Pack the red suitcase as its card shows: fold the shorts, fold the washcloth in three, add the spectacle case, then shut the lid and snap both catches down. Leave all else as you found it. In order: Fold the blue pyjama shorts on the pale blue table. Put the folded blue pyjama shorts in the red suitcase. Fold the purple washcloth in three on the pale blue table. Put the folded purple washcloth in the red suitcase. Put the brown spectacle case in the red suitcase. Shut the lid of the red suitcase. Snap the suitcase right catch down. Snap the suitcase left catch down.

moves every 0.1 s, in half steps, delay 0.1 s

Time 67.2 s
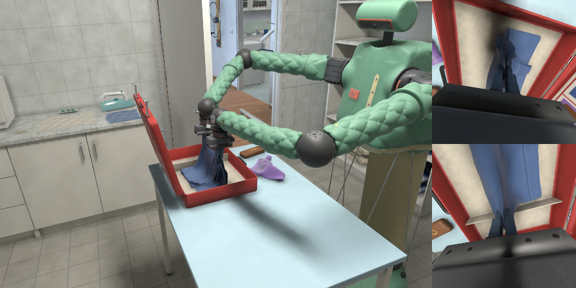C525 R479675613492600497407491464007e542579720 L495675571491600497407491464007e577613471

R534532511499500504500e503514505 L534530511499500504500e501518506
R534532511e502512502 L536532512497500504500
R534530511499500504500 L534532511
R536530512497500504500 L534532511499502504500
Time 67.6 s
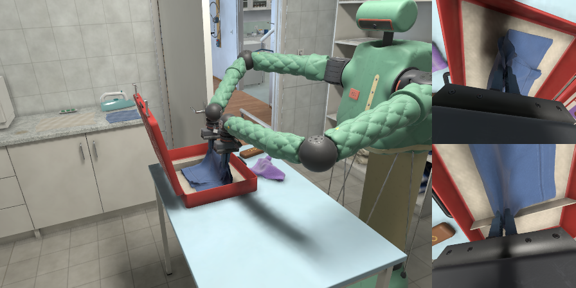C525 R485682615490599496407489464007e545582723 L501682573489599496407488464007e578616470

R534530511497500504500 L536532512
R534532511499500504500 L536532512499500504500
R534532511499500504500 L534532511
R534530511 L532530511497500504500
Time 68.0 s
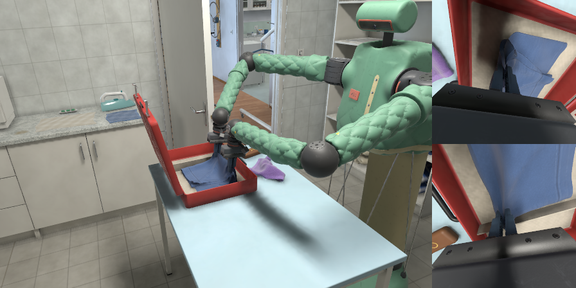C525 R492689617487599494408486464007e548585727 L508689576486599495408486465007e580621469

R532528511500500502500 L531528510
R527524510499500504500 L527522508500500502500
R519516506e497508495 L520516504
R514510503e493502493 L514510503
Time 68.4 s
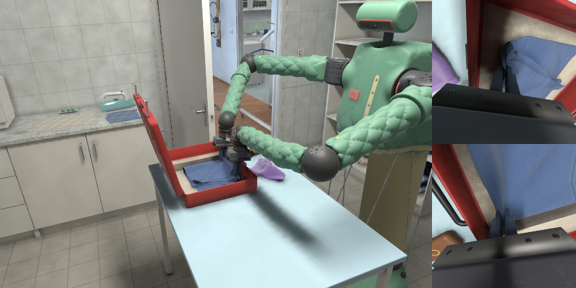C525 R499697620485599493408483464007e550588730 L515697578484599494408483465007e581625470

hold
R504500501 L504500499
L504496499500500502500
hold
